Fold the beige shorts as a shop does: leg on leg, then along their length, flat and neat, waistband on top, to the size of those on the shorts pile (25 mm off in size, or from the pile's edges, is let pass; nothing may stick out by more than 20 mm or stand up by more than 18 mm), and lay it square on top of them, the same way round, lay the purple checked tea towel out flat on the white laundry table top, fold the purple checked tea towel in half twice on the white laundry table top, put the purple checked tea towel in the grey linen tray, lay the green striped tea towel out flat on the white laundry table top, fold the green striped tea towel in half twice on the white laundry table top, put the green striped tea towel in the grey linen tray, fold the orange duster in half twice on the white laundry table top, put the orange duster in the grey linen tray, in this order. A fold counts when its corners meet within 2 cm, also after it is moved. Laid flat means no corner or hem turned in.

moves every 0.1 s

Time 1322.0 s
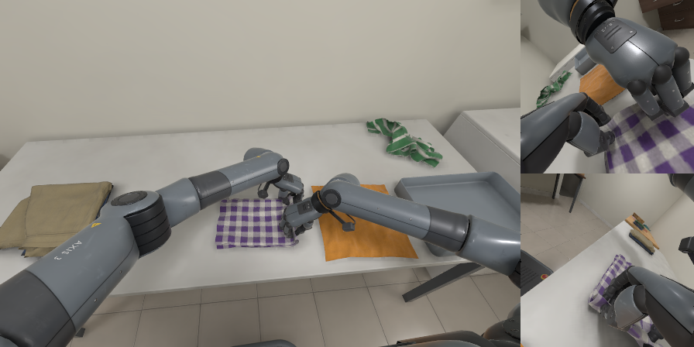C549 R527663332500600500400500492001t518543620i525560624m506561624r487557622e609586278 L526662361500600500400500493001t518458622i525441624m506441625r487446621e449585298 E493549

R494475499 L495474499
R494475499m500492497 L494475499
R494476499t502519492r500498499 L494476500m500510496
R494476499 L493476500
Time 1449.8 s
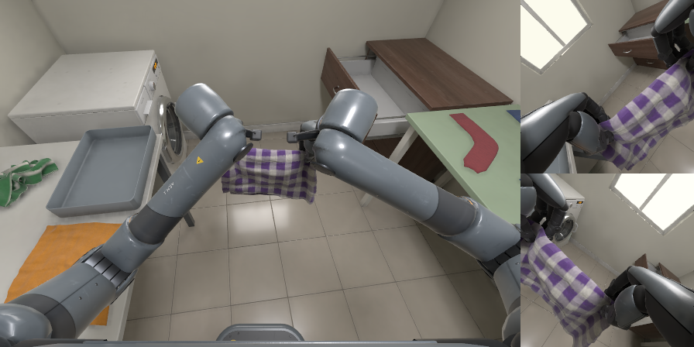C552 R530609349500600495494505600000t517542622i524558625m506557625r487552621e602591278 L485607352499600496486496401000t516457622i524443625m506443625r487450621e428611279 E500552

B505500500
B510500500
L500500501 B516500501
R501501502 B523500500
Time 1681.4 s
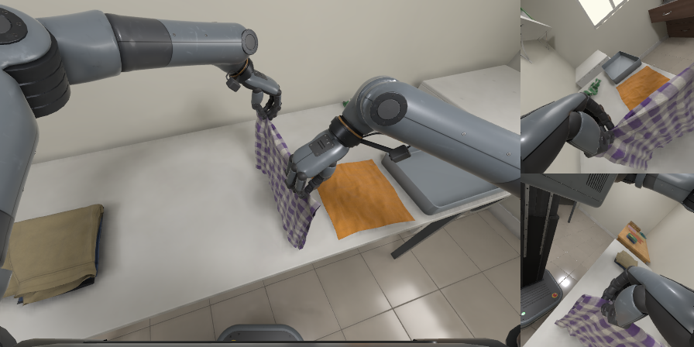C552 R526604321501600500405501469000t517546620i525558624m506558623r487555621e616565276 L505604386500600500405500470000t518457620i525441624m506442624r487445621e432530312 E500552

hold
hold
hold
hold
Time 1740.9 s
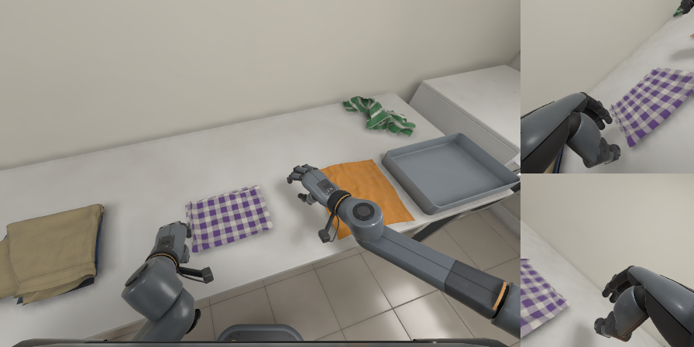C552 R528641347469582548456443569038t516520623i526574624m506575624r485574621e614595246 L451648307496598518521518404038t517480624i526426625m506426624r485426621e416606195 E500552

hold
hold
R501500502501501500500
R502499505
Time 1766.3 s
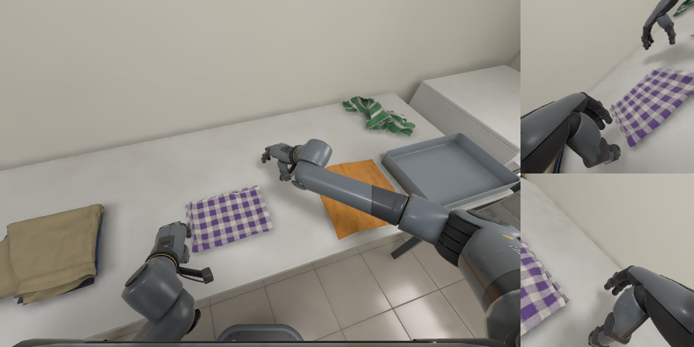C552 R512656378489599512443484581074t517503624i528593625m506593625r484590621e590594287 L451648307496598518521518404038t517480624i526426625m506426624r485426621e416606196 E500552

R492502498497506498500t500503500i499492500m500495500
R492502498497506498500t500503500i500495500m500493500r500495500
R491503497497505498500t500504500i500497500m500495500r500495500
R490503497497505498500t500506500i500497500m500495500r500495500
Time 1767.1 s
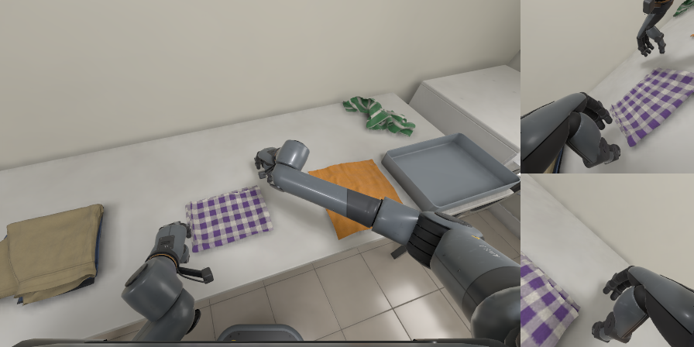C552 R504659376497600503458496590051t517513624i527581625m506580625r485578621e580599289 L451648307496598518521518404038t517480624i526426625m506426624r485426621e416606196 E500552

R489505497496506498500t500503500i500495500m500495500r500495500
R489505497497506498500t500506500i499494500m500493500r500495500
R489506498497505498500t500509500i499494500r500495500
R489507497497505498500t499506500i499493500m500495500r500495500
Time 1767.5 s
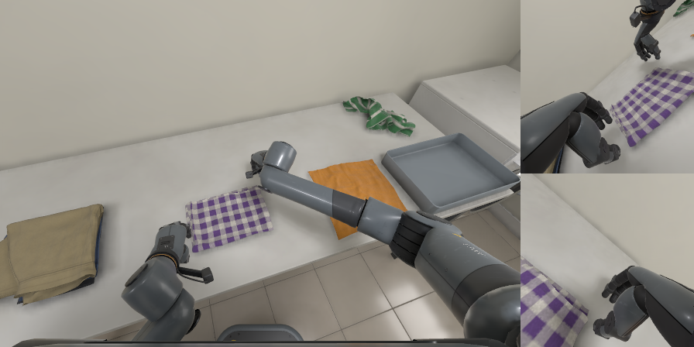C552 R500661374500600498465501594040t517518624i526573625m506574625r485573621e573600291 L451648307496598518521518404038t517480624i526426625m506426624r485426621e416606196 E500552

R489510497497504498500t500504500m500495500r500496500
R490513497498503499500i500497500m500499500r500497500
R493515498t500506499i500496499m500498500
R495515498t500502500i500500499m500498500
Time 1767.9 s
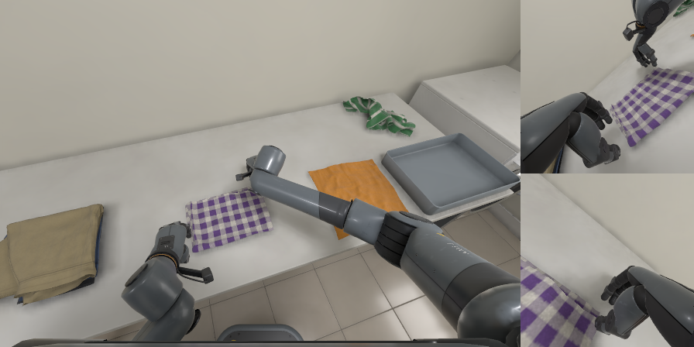C552 R495666373502600494470506595028t517524624i525567625m506570625r486568621e567602291 L451648307496598518521518404038t517480624i526426625m506426624r485426621e416606195 E500552

R497509498t500503499i500499499m500498499
Rt499500500i500502500m500498500
Rt500501500
Rt500500501
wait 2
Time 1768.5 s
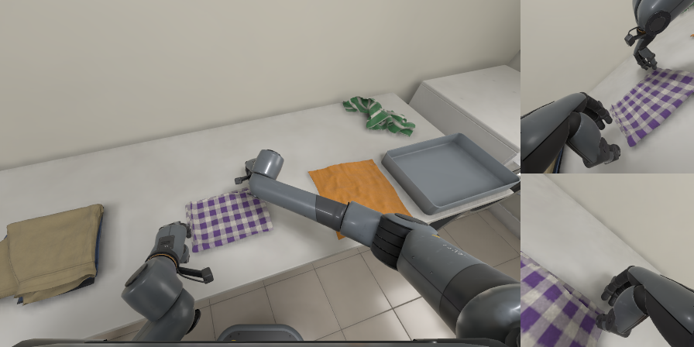C552 R494669373501600495470506595024t517526624i525567624m506567625r486568621e566602291 L451648307496598518521518404038t517480624i526426625m506426624r485426621e416606195 E500552

hold
hold
Rt500500499
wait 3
R500503501
R500506502
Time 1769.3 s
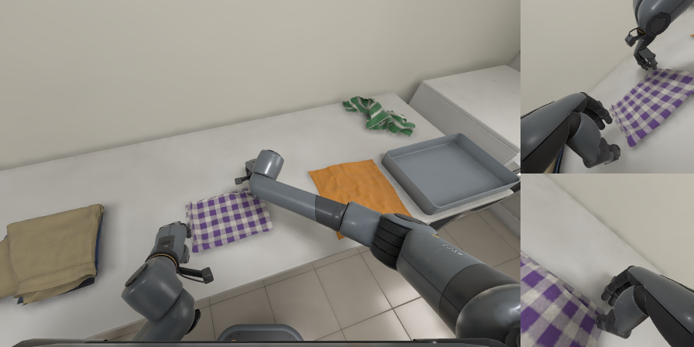C552 R494670373502600495470506595024t517526623i525567624m506567625r486568621e565602291 L451648307496598518521518404038t517480624i526426625m506426624r485426621e416606196 E500552

R500507503
R500506503
hold
R501501500
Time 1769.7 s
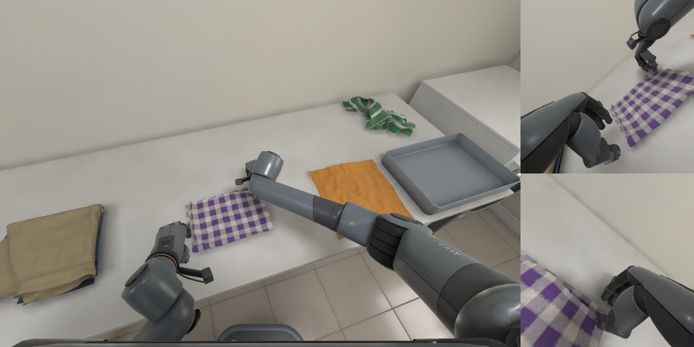C552 R494672374501600495470506595024t517526623i525567624m506567625r486568621e564602291 L451648307496598518521518404038t517480624i526426625m506426624r485426621e416606195 E500552

hold
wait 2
R500502500
R500503500
R500504500
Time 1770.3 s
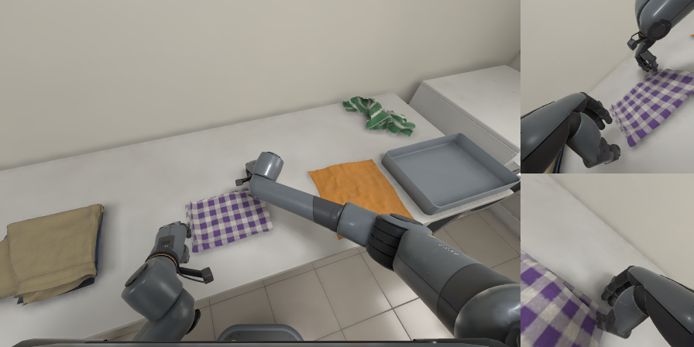C552 R494672374501600495470506595024t517526623i525567624m506567625r486568621e564603291 L451648307496598518521518404038t517480624i526426625m506426624r485426621e416606196 E500552

R500504500
R500504500t500500501
hold
R501505500
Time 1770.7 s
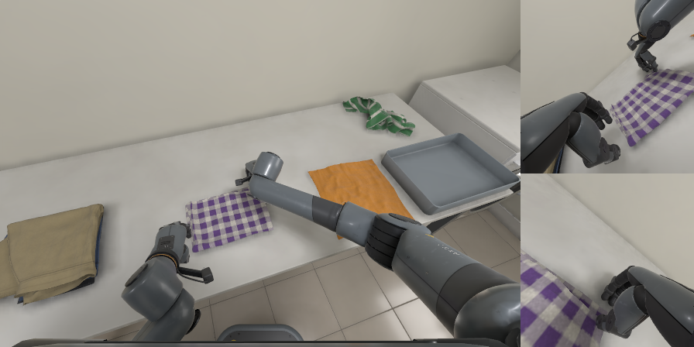C552 R494672374501600495470506595025t516526624i525567624m506567625r486568621e563602291 L451648308496598518521518404038t517480624i526426625m506426624r485426621e416606196 E500552

hold
hold
R501504500
Rt501500500
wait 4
R501505500499500499500
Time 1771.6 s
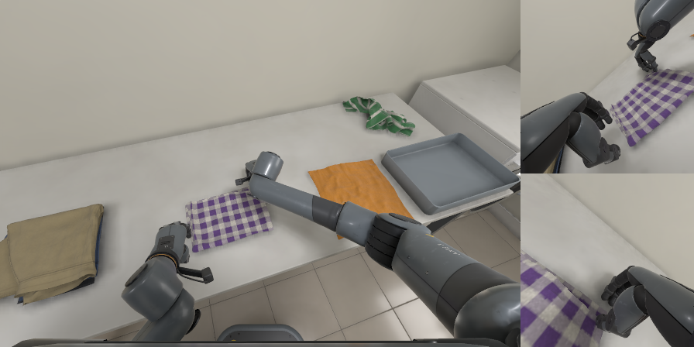C552 R494672374502600494470506595025t517526624i525567624m506567625r486568621e563602291 L451648308496598518521518404038t517480624i526426625m506426624r485426621e416606196 E500552

hold
R500504500500500500500
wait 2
R501504499
hold
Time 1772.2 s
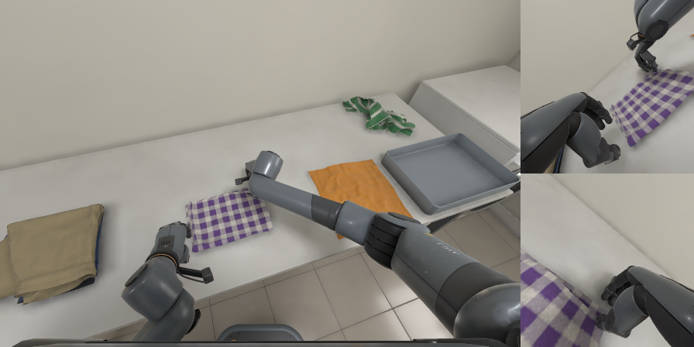C552 R494672374502600494470507595025t517526624i525567624m506567625r486568621e563602291 L451648308496598518521518404038t517480624i526426625m506426624r485426621e416606196 E500552

R500504500499500500500
hold
hold
hold
R501504499t500502500m500499500r500496500
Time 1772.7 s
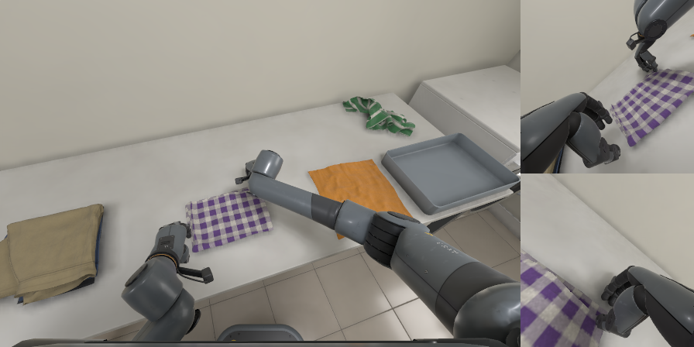C552 R494673374502600492470508595025t517526624i525567624m506567625r486568621e563602292 L451648308496598518521518404038t517480624i526426625m506426624r485426621e416606196 E500552

Rt500506499i500498500m500498500r501494500
R501504498t500501500i500501500m500499500r500496500
R501504498t501505499i500498500m500499500r500496500
Rt500501500m500498500r500501500
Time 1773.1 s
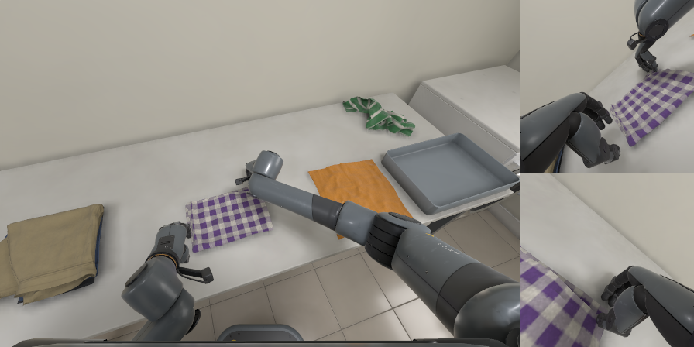C552 R494673374502600493470508595021t516528623i525567624m506566625r486563621e563602291 L451648308496598518521518404038t517480624i526426625m506426624r485426621e416606196 E500552

R501504498t501502500m500499500r500498500
Rt501509498i500495499m500497499r500498500
R502504498t500502500i500496500m500497500r500499500
Rt501505499i500497499m500498499r500498500
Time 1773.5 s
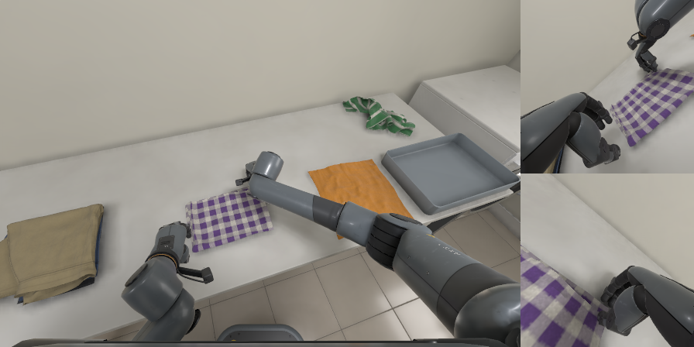C552 R495673373502600493470508595013t517533622i525562624m506563624r486561621e564603291 L451648308496598518521518404038t517480624i526426625m506426624r485426621e416606196 E500552

R501503499t500498501i500500501m500499500r500499500
R502504498t500501501i500497500m500497500r500498500
R502504498
R502504498t500501501i500496500m500496500r500498500
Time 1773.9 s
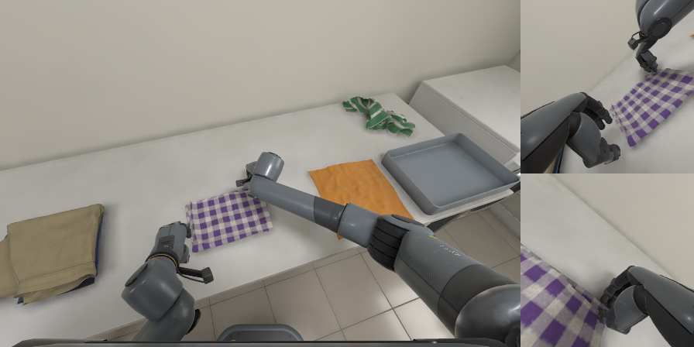C552 R495672372502600493470507595009t517535623i525560624m506560624r486560621e564603290 L451648308496598518521518404038t517480624i526426625m506426624r485426621e416606196 E500552

R502504498t500501500i500498500m500499500r500496500
R502505498t501512496i499492497m500496498r500495500
R502505498t503522491i499486495m500493497
R502504498t503522491i499487495r500497500
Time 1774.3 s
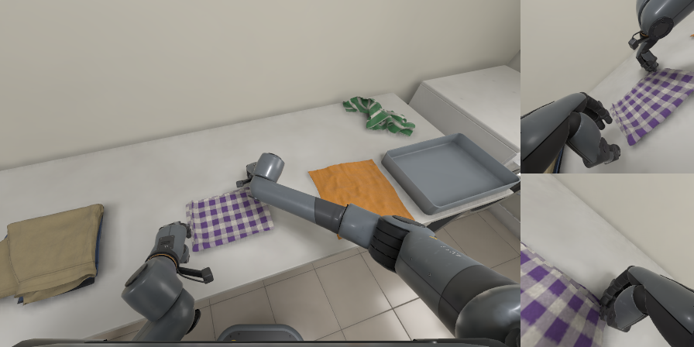C552 R495673372502600493470508595000t517542621i524554623m506556623r487555621e565603290 L451648308496598518521518404038t517480624i526426625m506426624r485426621e416606196 E500552

Rt503515494
Rt502509496
Rt502507498i499494498m500498500r500499500
Rt502506498m500499500r500499500
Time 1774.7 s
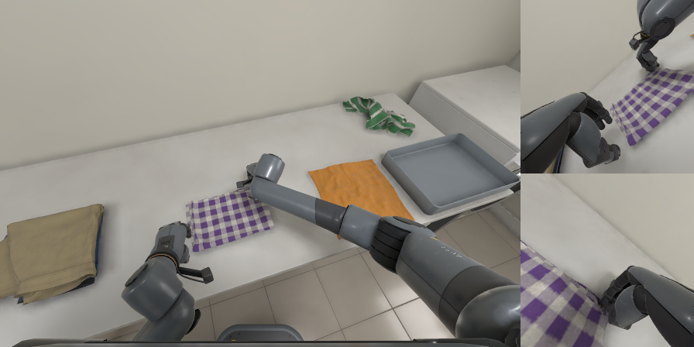C552 R495673372502600493470507595000t516547619i524554623m506554623r487553621e565603290 L451648308496598518521518404038t517480624i526426625m506426624r485426621e416606196 E500552

Rt503504499i500495498
Rt502503499i500495499r500498500
Rt502502500i500496499m500499500r500499500
R500502501t502497502i500499500m500501501r500502500
R500502502t501489503i501507501m500506501r499508500
R499502503t501486503i501508501m500507501r499510500
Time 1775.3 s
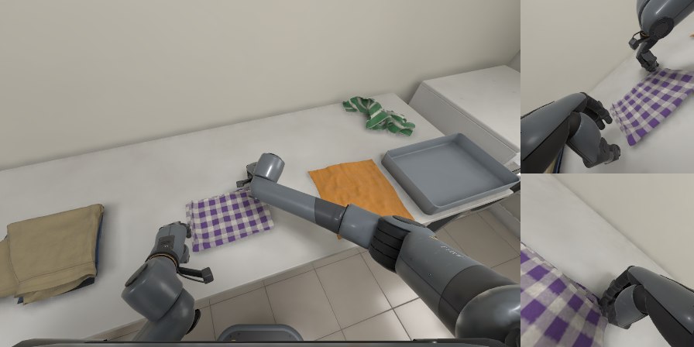C552 R495673372502600493470507595000t516543621i524555623m506557624r487556621e565603290 L451648308496598518521518404038t517480624i526426625m506426624r485426621e416606196 E500552

R499502503t501484503i501510501m500507501r499508500
R500502503t501484503i501508501m500506501r499507500
Rt501486502
Rt500488501i500501500m500502500
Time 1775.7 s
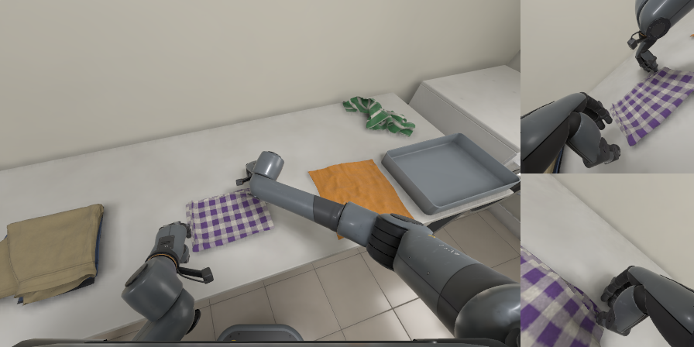C552 R495672373502600493470507595020t518528624i525565625m506564625r486565621e564603291 L451648308496598518521518404038t517480624i526426625m506426624r485426621e416606196 E500552

hold
hold
Rt500498500
Rt500500501
R500498500t500499500i500502500m500502500r500501500
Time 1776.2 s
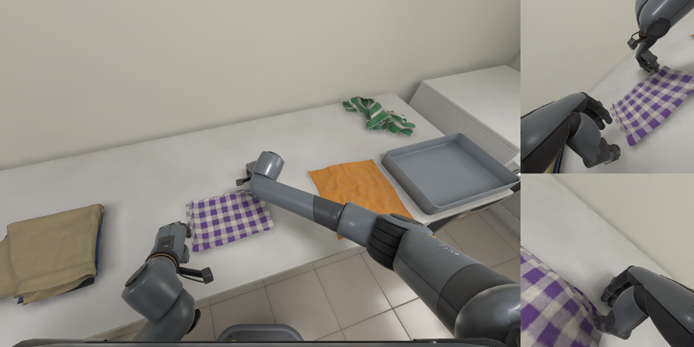C552 R495673373502600493470508595024t517524624i525564625m506564625r486565621e564603291 L451648308496598518521518404038t517480624i526426625m506426624r485426621e416606196 E500552

R500489500t499500500
R499483501501500500500t500498500i500504500m500504500r500503500
R499481502502498501500t500501500
R502484503504495502500r500503500
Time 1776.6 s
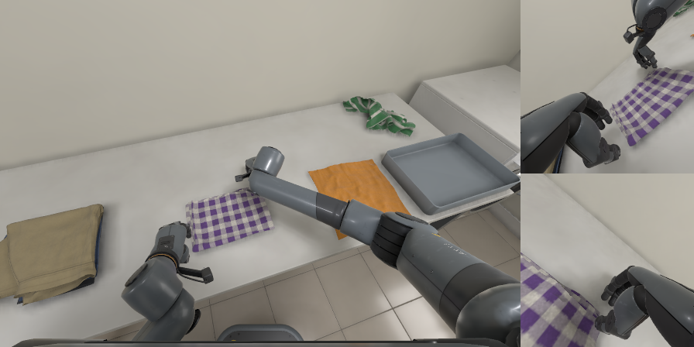C552 R495666373501600494469506595028t517523624i525568625m506568625r486567621e566602291 L451648307496598518521518404038t517480624i526426625m506426624r485426621e416606195 E500552

R506491504506491504500t500502500
R511497506508489506500i500501500
R515499508508489506500
R518499509508489506500m500501500
